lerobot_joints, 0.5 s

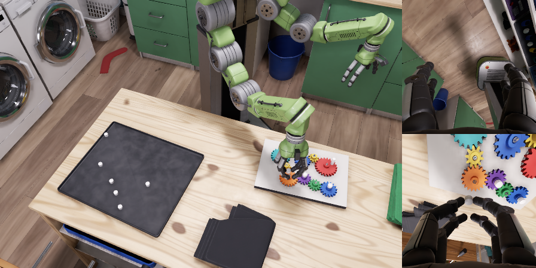R joints 1 26 22 79 111 149 53, 625 -241 112, 21 -13 -97, 49 87 -1, 13, tips 18 -15 146, 18 15 146, -18 10 145, -18 -11 145. L joints 26 -35 91 61 71 -160 135, 398 350 97, 0 0 -100, 0 -100 0, 126, tips 18 74 147, 18 -74 147, -18 -74 147, -18 74 147. Torso joints 638. Base. Camera 1037 -808 1148, -55 30 -78, 52 85 -4
{"right_j1.pos": 1.5, "right_j2.pos": 25.8, "right_j3.pos": 21.7, "right_j4.pos": 78.7, "right_j5.pos": 111.2, "right_j6.pos": 149.4, "right_j7.pos": 52.5, "right_grip.pos": 11, "right_thumb_x.pos": 18.3, "right_thumb_y.pos": -14.7, "right_thumb_z.pos": 145.8, "right_index_x.pos": 18.4, "right_index_y.pos": 14.6, "right_index_z.pos": 145.8, "right_middle_x.pos": -18.4, "right_middle_y.pos": 9.9, "right_middle_z.pos": 145.1, "right_ring_x.pos": -18.4, "right_ring_y.pos": -11.0, "right_ring_z.pos": 145.2, "left_j1.pos": 25.7, "left_j2.pos": -35.3, "left_j3.pos": 91.1, "left_j4.pos": 61.4, "left_j5.pos": 70.8, "left_j6.pos": -160.3, "left_j7.pos": 135.1, "left_grip.pos": 100, "left_thumb_x.pos": 18.4, "left_thumb_y.pos": 74.0, "left_thumb_z.pos": 146.6, "left_index_x.pos": 18.4, "left_index_y.pos": -74.1, "left_index_z.pos": 146.5, "left_middle_x.pos": -18.4, "left_middle_y.pos": -74.1, "left_middle_z.pos": 146.5, "left_ring_x.pos": -18.4, "left_ring_y.pos": 74.1, "left_ring_z.pos": 146.5, "t1.pos": 637.6, "forward.pos": 0.0, "left.pos": 0.0, "turn_left.pos": 0.0}

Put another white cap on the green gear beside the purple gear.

{"right_j1.pos": -5.1, "right_j2.pos": 39.5, "right_j3.pos": 9.8, "right_j4.pos": 69.1, "right_j5.pos": 124.5, "right_j6.pos": 132.3, "right_j7.pos": 65.9, "right_grip.pos": 8, "right_thumb_x.pos": 18.3, "right_thumb_y.pos": -13.5, "right_thumb_z.pos": 145.3, "right_index_x.pos": 18.4, "right_index_y.pos": 12.7, "right_index_z.pos": 145.3, "right_middle_x.pos": -18.4, "right_middle_y.pos": 10.2, "right_middle_z.pos": 144.9, "right_ring_x.pos": -18.4, "right_ring_y.pos": -10.9, "right_ring_z.pos": 144.7, "left_j1.pos": 25.8, "left_j2.pos": -35.3, "left_j3.pos": 91.2, "left_j4.pos": 61.4, "left_j5.pos": 70.9, "left_j6.pos": -160.3, "left_j7.pos": 135.1, "left_grip.pos": 100, "left_thumb_x.pos": 18.4, "left_thumb_y.pos": 74.0, "left_thumb_z.pos": 146.6, "left_index_x.pos": 18.4, "left_index_y.pos": -74.1, "left_index_z.pos": 146.5, "left_middle_x.pos": -18.4, "left_middle_y.pos": -74.1, "left_middle_z.pos": 146.5, "left_ring_x.pos": -18.4, "left_ring_y.pos": 74.1, "left_ring_z.pos": 146.5, "t1.pos": 637.6, "forward.pos": 0.0, "left.pos": 0.1, "turn_left.pos": 0.0}
